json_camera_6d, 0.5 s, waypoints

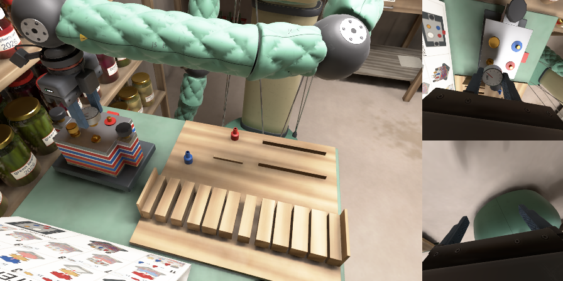R -100 126 1564, 46 43 78, -10 -84 53, 110. L -259 -55 597, 1 66 75, 33 -71 62, 40. Base. Camera 1441, -1 -67 -74
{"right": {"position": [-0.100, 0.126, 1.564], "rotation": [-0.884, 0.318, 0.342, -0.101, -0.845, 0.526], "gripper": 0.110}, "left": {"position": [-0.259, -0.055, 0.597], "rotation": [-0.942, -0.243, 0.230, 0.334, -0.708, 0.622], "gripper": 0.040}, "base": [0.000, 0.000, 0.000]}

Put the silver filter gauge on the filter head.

{"right": {"position": [-0.100, 0.126, 1.564], "rotation": [-0.885, 0.317, 0.340, -0.101, -0.845, 0.525], "gripper": 0.110}, "left": {"position": [-0.267, -0.033, 0.613], "rotation": [-0.967, -0.187, 0.175, 0.256, -0.717, 0.649], "gripper": 0.034}, "base": [0.000, 0.000, -0.001]}
